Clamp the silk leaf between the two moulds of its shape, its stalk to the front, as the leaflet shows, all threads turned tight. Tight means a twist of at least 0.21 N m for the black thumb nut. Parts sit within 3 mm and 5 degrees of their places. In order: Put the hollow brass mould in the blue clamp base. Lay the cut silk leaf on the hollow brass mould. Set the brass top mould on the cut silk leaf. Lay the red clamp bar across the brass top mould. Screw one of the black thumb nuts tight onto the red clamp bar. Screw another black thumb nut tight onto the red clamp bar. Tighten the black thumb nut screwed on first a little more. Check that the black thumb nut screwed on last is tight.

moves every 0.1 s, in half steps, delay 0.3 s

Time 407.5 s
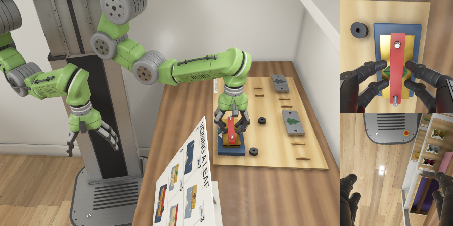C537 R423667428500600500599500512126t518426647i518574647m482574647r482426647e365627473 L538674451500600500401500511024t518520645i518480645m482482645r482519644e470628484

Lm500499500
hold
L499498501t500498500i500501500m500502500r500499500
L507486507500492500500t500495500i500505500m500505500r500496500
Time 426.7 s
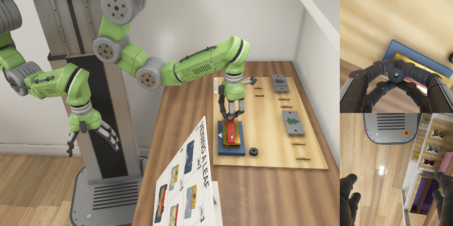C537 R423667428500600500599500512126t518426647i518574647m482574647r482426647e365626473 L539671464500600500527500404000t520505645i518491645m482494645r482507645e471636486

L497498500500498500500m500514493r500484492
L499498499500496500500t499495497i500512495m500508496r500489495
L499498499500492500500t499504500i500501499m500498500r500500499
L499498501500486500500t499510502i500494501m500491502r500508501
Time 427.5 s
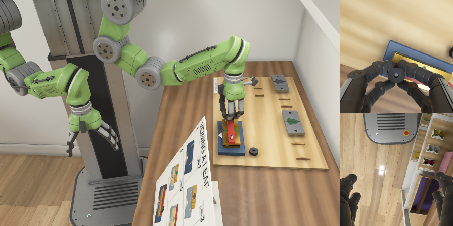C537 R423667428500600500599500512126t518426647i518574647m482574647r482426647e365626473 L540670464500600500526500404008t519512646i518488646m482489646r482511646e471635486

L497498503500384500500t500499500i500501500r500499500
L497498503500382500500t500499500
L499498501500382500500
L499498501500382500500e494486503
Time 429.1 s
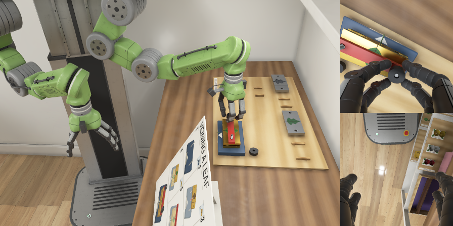C537 R423667428500600500599500512126t518426647i518574647m482574647r482426647e365627473 L540671464500600500458500591016t518516647i518484647m482484647r482516647e469627487

L499498501499382499500e500500500
L499498501500380500500e500498500
L497498500500382500500e500498500
L497498500499382499500e500502500
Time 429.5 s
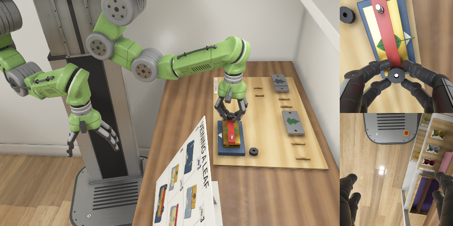C537 R423667428500600500599500512126t518426647i518574647m482574647r482426647e365627473 L540671464500600500403500525016t518516647i518484647m482484647r482516646e469627487

L497500503499382499500e500504500
L497498503500382500500e500500500
L499498501500382500500e500496500
L499498499500386500500
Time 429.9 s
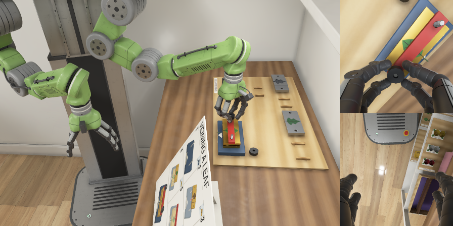C537 R423667428500600500599500512126t518426647i518574647m482574647r482426647e365627473 L540671464500600500419500441016t518516647i518484647m482484647r482516646e469627487

L497498500500408500500e499494501
L499498501500434500500
L499498501500464500500
hold
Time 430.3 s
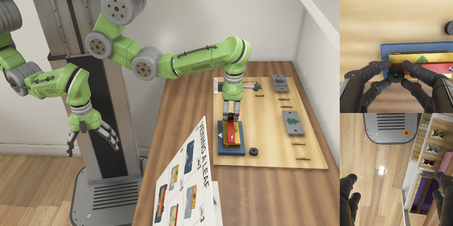C537 R423667428500600500599500512126t518426647i518574647m482574647r482426647e365626473 L539671464499600500491500400016t518516647i518484647m482484647r482516647e469626487

hold
hold
L499500501499504499500t500495500i500505500m500505500r500495500
L499498501499508499500
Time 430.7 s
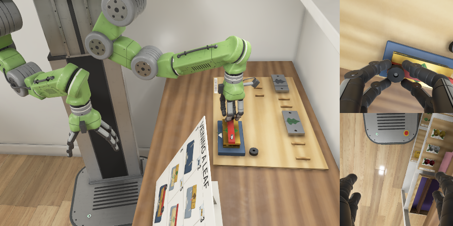C537 R423667428500600500599500512126t518426647i518574647m482574647r482426647e365627473 L540670464499600500514500401016t518516647i518484647m482484647r482516647e469625487

L499498501500510500500t500495500i500505500m500505500r500495500
L499498501500514500500t500495500m500505500r500495500
L497498500500532500500t500500499i500500499m500501500r500495500
L497498500500552500500t500497498i500505498m500504498r500497498
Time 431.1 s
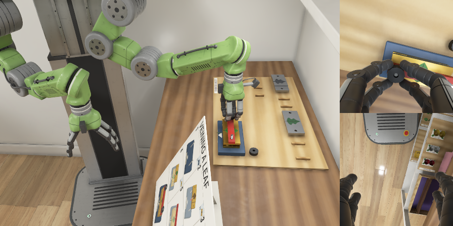C537 R423667428500600500599500512126t518426647i518574647m482574647r482426647e365627473 L540671464500600500510500401009t518513647i518487647m482487647r482512647e468626487

L499500501500578500500t500493496i500514494m500511495r500490495
L499498501500598500500t500488495i500521491m500517492r500485492
L499496501499606499500t500488495i500521491m500517492r500483492
L497496500499608499500i500519491
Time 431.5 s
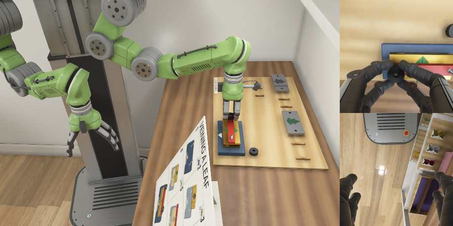C537 R423667428500600500599500512126t518426647i518574647m482574647r482426647e365627473 L539671464500600500480500402006t519510646i518488647m482490646r482509646e469626487

L497496500500610500500t499489495m500516492r500484492e501504499
L499496499500610500500
L499496499500610500500e501502499
L497496500500610500500e500498500
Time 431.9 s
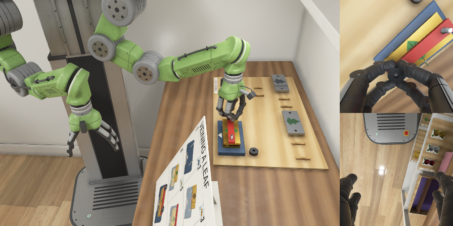C537 R423667428500600500599500512126t518426647i518574647m482574647r482426647e365627473 L540671464500600500411500455000t519507645i518491646m482493645r482507645e469630487

L497496500500608500500e499494501
L499496499500608500500e500496500
L497496500500610500500e500500500
L497496500500610500500e500500500
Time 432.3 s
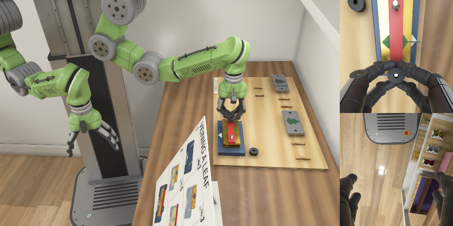C537 R423667428500600500599500512126t518426647i518574647m482574647r482426647e365627473 L540671464500600500403500524000t519507645i518491646m482493645r482507645e469630487

L497496500500608500500e500498500
L496496499500608500500e500498500
L496496499500610500500e500498500
L497496500500610500500e500498500
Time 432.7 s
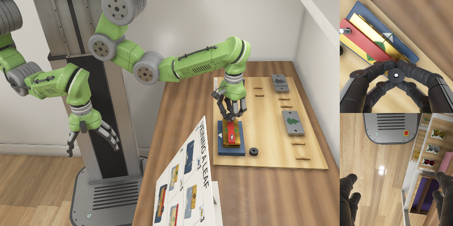C537 R423667428500600500599500512126t518426647i518574647m482574647r482426647e365627473 L540671464500600500452500588000t519507645i518491646m482493645r482507645e469630487

L497496500500610500500e500500500
L497496500500610500500e500500500
L496496501500608500500e500498500
L496496501500608500500e497496500
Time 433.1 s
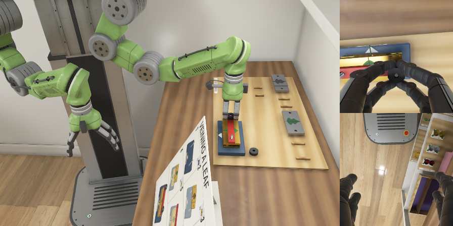C537 R423667428500600500599500512126t518426647i518574647m482574647r482426647e365626473 L540671464500600500531500595000t519507645i518492646m482494645r482507645e469630487

L497496500500610500500e499498501
L497496500500610500500e500500500
L497496500499608499500e499500501
L497496500499608499500e499500501
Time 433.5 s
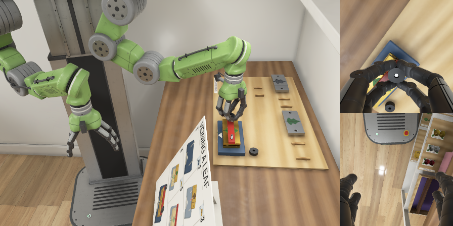C537 R423667428500600500599500512126t518426647i518574647m482574647r482426647e365626473 L540671464499600500591500542000t519507645i518492646m482494645r482507645e469630487

L497496500500610500500e500500500
L499496501500610500500e500500500
L499496501500610500500
L497496500499606499500
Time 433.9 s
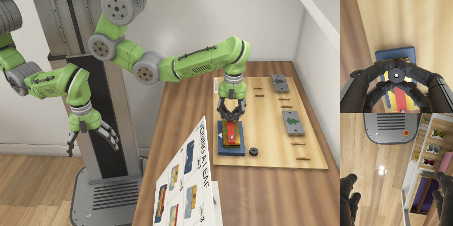C537 R423667428500600500599500512126t518426647i518574647m482574647r482426647e365627473 L540671464500600500593500463000t519507645i518492646m482494645r482507645e469630487

L497496500499588499500
L499496501500564500500
L499496501500534500500
hold
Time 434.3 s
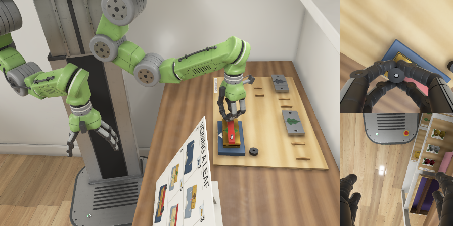C537 R423667428500600500599500512126t518426647i518574647m482574647r482426647e365627473 L539671464500600500539500408000t519507645i518492646m482494645r482507645e470632487

L497496500500502500500t499491496i500515493m500513494r500486494
hold
Lt499493497i500512495m500510495r500489495
L499496501500498500500t500498499i500504498m500504498r500496498
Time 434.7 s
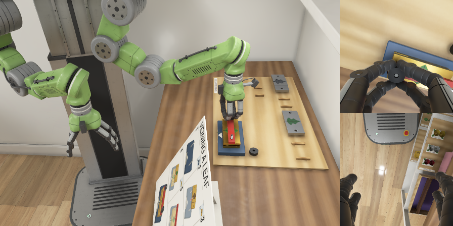C537 R423667428500600500599500512126t518426647i518574647m482574647r482426647e365627473 L539671464500600500518500402000t519507645i518492646m482494645r482507645e470634487

L499498501500494500500t500501500i500500499m500500499r500501500
L499498501500492500500i500499500m500499500
L499498501500486500500t500501500i500499500m500499500r500502500
L499498501500470500500t500502500i500498500m500499500r500502500
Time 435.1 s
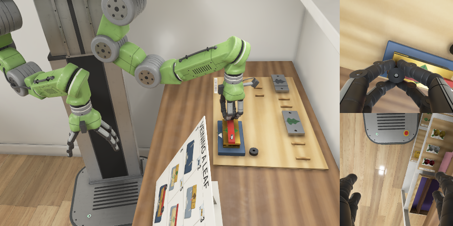C537 R423667428500600500599500512126t518426647i518574647m482574647r482426647e365627473 L540671464500600500518500402002t520508646i518490646m482492646r482508646e470633486

L499498501500448500500t500504499i500496499m500497499r500505499
L499498501499418499500t500504499m500496499
L497498500500394500500i500496500r500504500
L497498500500384500500t499500500e496484501
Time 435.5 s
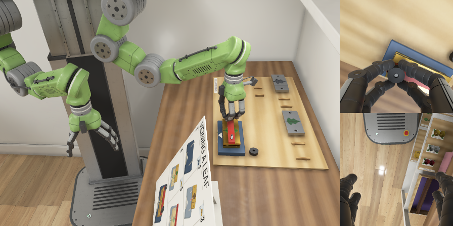C537 R423667428500600500599500512126t518426647i518574647m482574647r482426647e365627473 L540671464499600500541500409007t520511646i518488646m482489646r482510645e470632487

L499498501500382500500t500500501i500499501
L497498503500382500500t500500501m500499501r500501501e496490501
L496500501500384500500t500501501e497498500
L499500501500384500500t499502501m500498501r500501501e500500500
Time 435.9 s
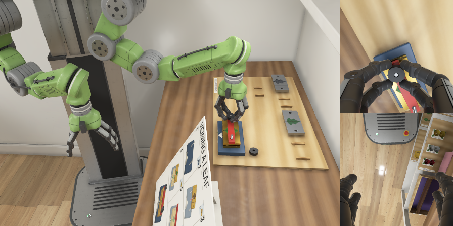C537 R423667428500600500599500512126t518426647i518574647m482574647r482426647e365627473 L540671464500600500591500459013t519514645i518485646m482487645r482514645e469629487

L499498501500382500500e500498500
L499498501500382500500r500501500e500500500
L497498500500382500500r500501500e500502500
L497498500500382500500e500500500
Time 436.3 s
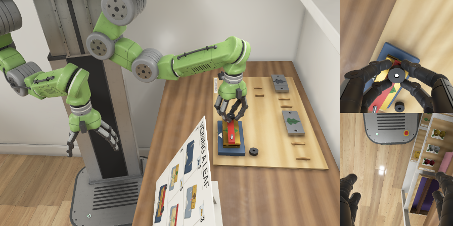C537 R423667428500600500599500512126t518426647i518574647m482574647r482426647e365626473 L540671464500600500584500554014t519515647i518485646m482485646r482515646e469628487

L499498501500382500500e500498500
L499498501500382500500e500500500
L499498501500382500500e500500500
L499500501500382500500e500502500
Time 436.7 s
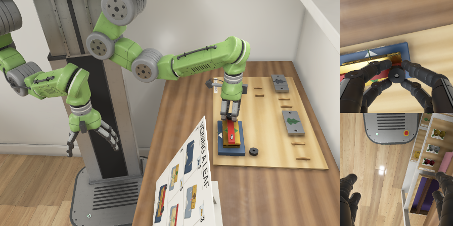C537 R423667428500600500599500512126t518426647i518574647m482574647r482426647e365627473 L539671464500600500523500597015t518515647i518485646m482485646r482516646e469628487

L499498501499382499500e500500500
L497498500499382499500e499500501
L497498500500382500500e500500500
L499500501500382500500e500500500
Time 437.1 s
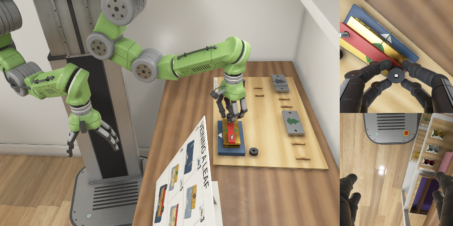C537 R423667428500600500599500512126t518426647i518574647m482574647r482426647e365627473 L540671464500600500439500579015t518515647i518485646m482485646r482516646e469628487

L499498501499384499500e500500500
L499498501499382499500e500500500
L499498501500382500500e500502500
L499498501500382500500e500500500
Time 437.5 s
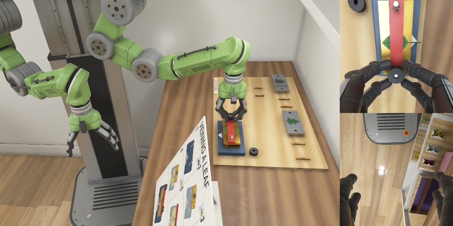C537 R423667428500600500599500512126t518426647i518574647m482574647r482426647e365627473 L540671464500600500400500503015t518515647i518485646m482485646r482516646e469628487

L497498500500382500500e499498501
L497498500499382499500e499498501
L499498501499386499500
L497498503500408500500
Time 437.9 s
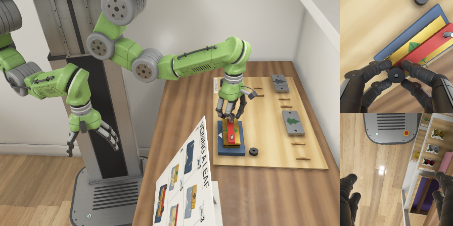C537 R423667428500600500599500512126t518426647i518574647m482574647r482426647e365626473 L540671464500600500443500418015t518515647i518485646m482485646r482516646e469627487

L499498501500434500500e500494500
L497498500500464500500
hold
hold
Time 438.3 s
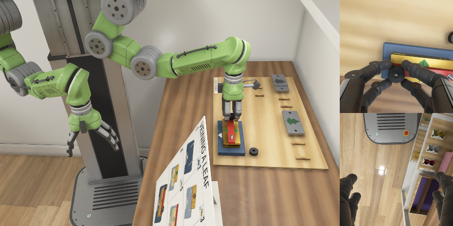C537 R423667428500600500599500512126t518426647i518574647m482574647r482426647e365626473 L539671464500600500504500400015t518515647i518485646m482485646r482516646e468625487

hold
L499498501500504500500t500495500i500505500m500504500r500496500
L499498501500508500500
L499498501500510500500t500495500i500505500r500496500
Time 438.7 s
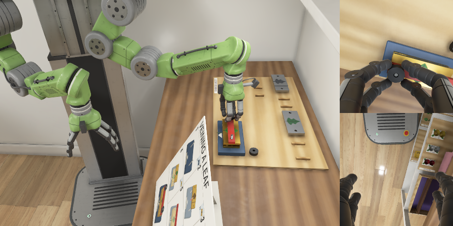C537 R423667428500600500599500512126t518426647i518574647m482574647r482426647e365627473 L539671464500600500514500401015t518515647i518485646m482485646r482516646e468625487

L499498501500514500500t500500499i500500499m500504501r500495501
L499500501500532500500t500501499i500500499m500504500r500496500
L499500501499552499500m500499500r500495500
L499498501499576499500t500494499i500508498m500505498r500494497
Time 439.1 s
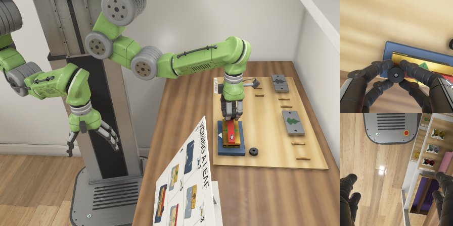C537 R423667428500600500599500512126t518426647i518574647m482574647r482426647e365627473 L540671464500600500508500400008t518512647i518488647m482488646r482512646e468625487

L499498501500598500500t500489497i500515495m500511495r500488494
L499500501500608500500t500486494i500521491m500518491r500482490
L499498501500610500500t500488494m500517491
L497498500500608500500e501506499
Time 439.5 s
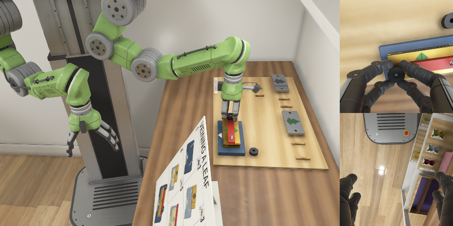C537 R423667428500600500599500512126t518426647i518574647m482574647r482426647e365627473 L539671464500600500463500407006t519510646i518489646m482491646r482509647e468627487

L499496499500608500500t499489495i500518491m500516492r500483491
L497496500500610500500e500502500
L497496500500610500500e500498500
L497496500500608500500e500494500
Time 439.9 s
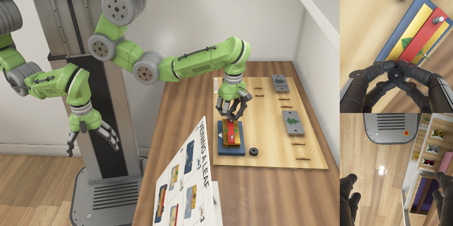C537 R423667428500600500599500512126t518426647i518574647m482574647r482426647e365627473 L540671464500600500407500464000t519507645i518491646m482494645r482507645e469630487

L497496500500610500500e500496500
L497496500500610500500e500500500
L497496500500608500500e500500500
L497496500500608500500e500498500
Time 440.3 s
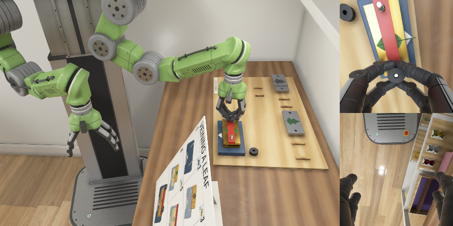C537 R423667428500600500599500512126t518426647i518574647m482574647r482426647e365626473 L540671464500600500410500543000t519507645i518491646m482494645r482507645e469630487

L497496500500610500500e500498500
L497496500500610500500e500500500
L497496500500610500500e500500500
L496496501500610500500e500500500
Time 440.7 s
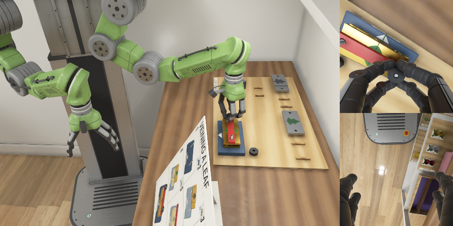C537 R423667428500600500599500512126t518426647i518574647m482574647r482426647e365626473 L540671464500600500470500595000t519507645i518491646m482494645r482507645e469630487

L496496501500608500500e497498500
L496496501500608500500e497498500
L496496501500610500500e499500501
L496496501500610500500e500502500
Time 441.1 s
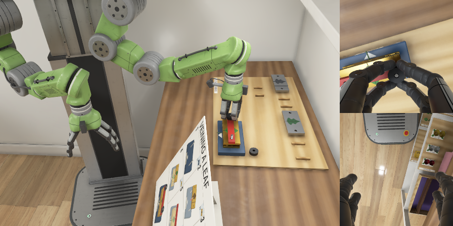C537 R423667428500600500599500512126t518426647i518574647m482574647r482426647e365627473 L540671464500600500550500587000t519507645i518491646m482494645r482507645e470630487

L497496503499608499500e499500501
L497496503499610499500e497498500
L499496501501610499500e497496500
L499496501501608499500
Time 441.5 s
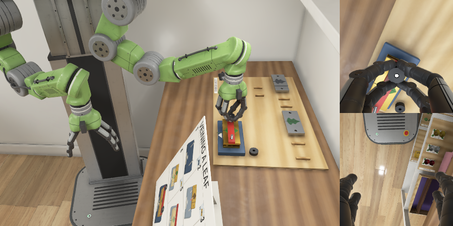C537 R423667428500600500599500512126t518426647i518574647m482574647r482426647e365627473 L540671464499600500597501523000t519507645i518491645m482494645r482507645e470630487

L499496501500608500500
L499496501500610500500
L499496501500606500500
L499496501497588500500
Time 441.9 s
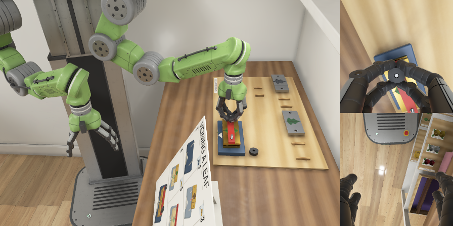C537 R423667428500600500599500512126t518426647i518574647m482574647r482426647e365626473 L539671464500600501583500445000t519507645i518491646m482494645r482507645e469631487

L499496501497564500500
L499496501500534500500
L497496500500512500500
L499496499500502500500
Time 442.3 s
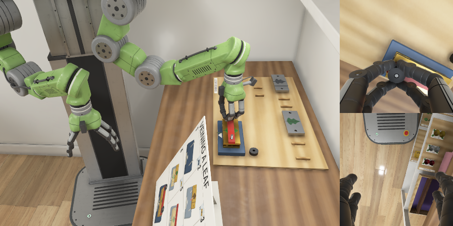C537 R423667428500600500599500512126t518426647i518574647m482574647r482426647e365626473 L539671464500600500527500404000t519507645i518491646m482494645r482507645e470634486

hold
L499496501m500515493r500483492
Lt499495497i500512495m500508496r500490495
Lt499505500i500499499m500496500r500502499
Lt499512501i500491501m500487501r500511501
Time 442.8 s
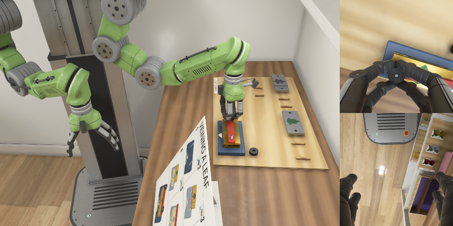C537 R423667428500600500599500512126t518426647i518574647m482574647r482426647e365626473 L539671464500600500517500401000t519507645i518491645m482494645r482507645e471635486

Lt499512502i500490501m500487502r500512501
Lt499510501i500490501m500487502r500512501
Lt500503501i500495501m500494501r500505501
Li500499500m500499500r500501500
